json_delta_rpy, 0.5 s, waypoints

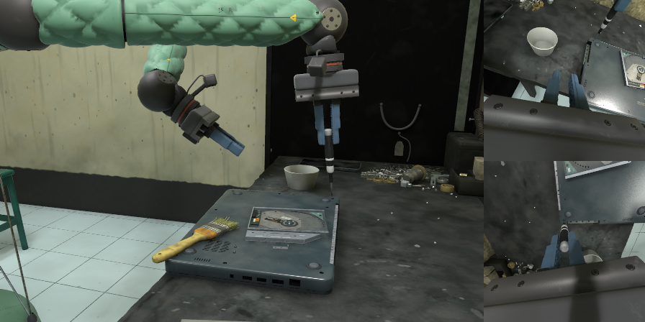R 1107 -39 144, 11 0 -99, -98 -18 -10, 14. L 911 23 99, 81 11 -57, 14 -99 0, 16. Camera 1162 -846 292, -26 94 -24, 96 27 0

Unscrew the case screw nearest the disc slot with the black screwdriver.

{"right": {"position": {"x": -0.6, "y": 1.4, "z": -1.3}, "rotation": {"roll": 5.4, "pitch": 4.8, "yaw": -63.5}, "grip": 0.00}, "left": {"position": {"x": 0.3, "y": 0.2, "z": -0.7}}}
